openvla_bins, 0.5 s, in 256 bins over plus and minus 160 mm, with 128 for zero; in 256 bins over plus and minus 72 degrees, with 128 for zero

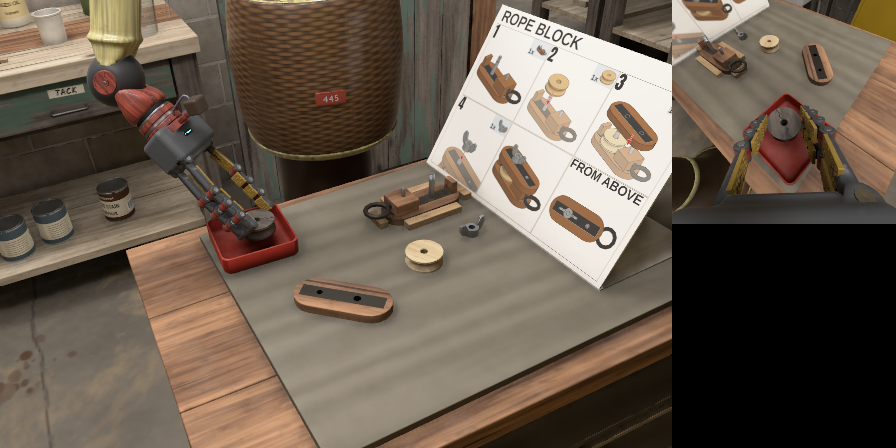R -131 -19 998, 69 70 16, -38 55 -74, 53. Camera 621, -7 -82 -57

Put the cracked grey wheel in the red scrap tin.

129 140 137 128 128 128 85
